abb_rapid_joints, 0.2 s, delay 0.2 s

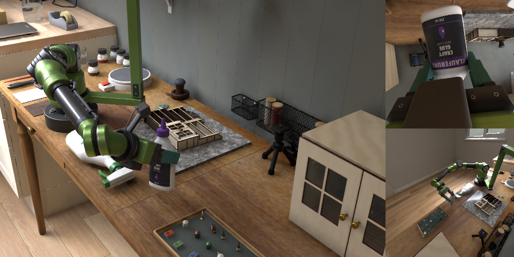R joints -13 71 47 45 -29 117 27, 360 381 131, -73 43 -53, -47 -88 -6, 64. Camera 1289 593 712, -87 -13 -48, -15 99 1
MoveAbsJ [-12.6,71.1,46.9,45.2,-29.0,116.8,27.5], vmax, fine, tool0;
g_MoveTo 64.1;

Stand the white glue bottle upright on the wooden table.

MoveAbsJ [-9.9,76.0,47.2,46.1,-24.7,116.5,28.6], vmax, fine, tool0;
g_MoveTo 54.1;
